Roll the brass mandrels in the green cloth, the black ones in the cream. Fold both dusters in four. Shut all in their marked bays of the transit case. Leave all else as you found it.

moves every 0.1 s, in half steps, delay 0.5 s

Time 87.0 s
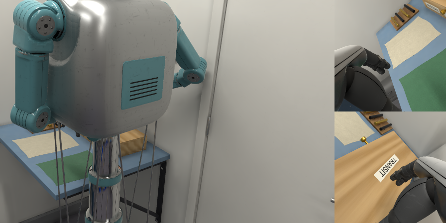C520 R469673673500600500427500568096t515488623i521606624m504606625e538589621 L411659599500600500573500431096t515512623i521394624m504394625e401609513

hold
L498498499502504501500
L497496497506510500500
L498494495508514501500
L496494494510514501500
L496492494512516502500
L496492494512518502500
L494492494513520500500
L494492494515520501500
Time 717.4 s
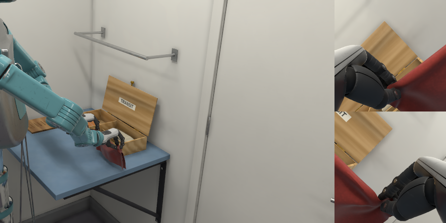C520 R461682613540583539559444558000t512540623i524549625m504552626e425611523 L430682648544583534435556448000t515460623i520447625m504449624e352620667

R487516489 L487516489e497510490
R486516486 L487514489
R486514486 L483514488
R484514486 L482514485
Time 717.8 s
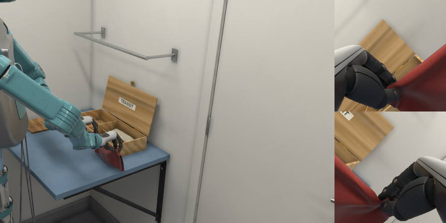C520 R459685612540583539559444558000t512540623i524549625m504552626e424612522 L428685646544583535435556448000t515460623i520447625m504449624e352621666

R482512485 L483512483
R481512483 L483512483
R481514483 L480514484
R482516485 L482516485
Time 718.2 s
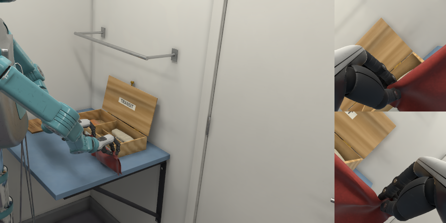C520 R456688609540583539559444558000t512540623i524549625m504552626e422614521 L426688644544583535435556448000t515460623i520447625m504449624e351623664

R482518485 L483518483
R484518484 L483518483
R483520483 L482518485
R484520486 L482520485
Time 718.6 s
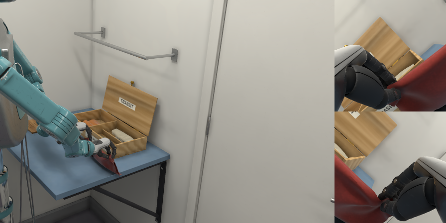C520 R452691606540583539559444558000t512540623i524549625m504552626e421616519 L422691641544583534435556448000t515460623i520447625m504449624e350625662

R484520486e482518490 L484522486
R484522486e482518490 L484522486
R484522484e487514493 L484520486
R484520486 L484518486
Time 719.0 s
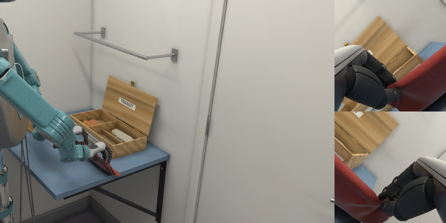C520 R449695602540583539559444558000t512540623i524549625m504552626e419619517 L418695637544583535435556448000t515460623i520447625m504449624e348627658

R483520488 L484520486e502508482
R483518488 L484520486
R485518488 L486518486
R486518486 L486518486
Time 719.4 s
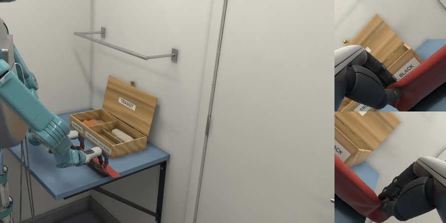C520 R445699599540583539559444558000t512540623i524549625m504552626e416622515 L414700634544583534435556448000t515460623i520447625m504449624e347630655

R486516486 L486516486
R486516486 L485516488
R486514486 L485514488
R485512488 L487512489
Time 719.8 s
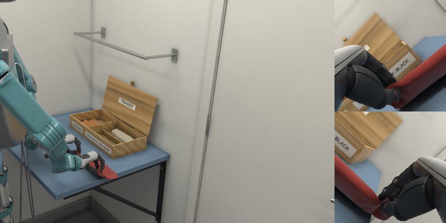C520 R441704596540583539559444558000t512540623i524549625m504552626e414624514 L411704631544583535435556448000t515460623i520447625m504449624e347632651

R488510487 L487510489
R487508489 L487508489
R487508489 L488506487
R488506492 L489506490
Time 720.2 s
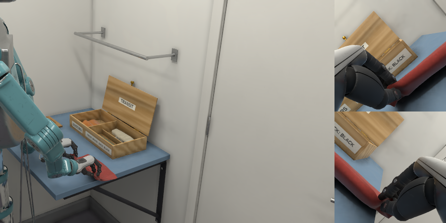C520 R438707593540583539559444558000t512540623i524549625m504552626e411626513 L408707628544583534435556448000t515460623i520447625m504449624e345634648

hold
L498502499
L500500500
hold
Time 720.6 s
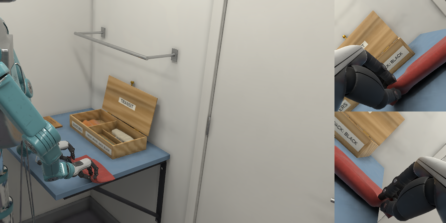C520 R435709591540583539559444558000t512540623i524549625m504552626e409628512 L405709626544583534435556448000t515460623i520447625m504449624e344635645

hold
R501500498t505517493i496488494m501494496 Lt503484493i500511495m500503498
R499498497t504504498i497500498m501503498 L500498500t501496498i501501499m500495500
R498496499t503492501i499513501m501511499 L498496499t501508501i501491500m500488501
R500496500t504488501i500515500m501511499 L498496499t500512501i500488500m500487501
R501496498t504486502i500515500m500510500 L498496499t500514501i500487500m500489501
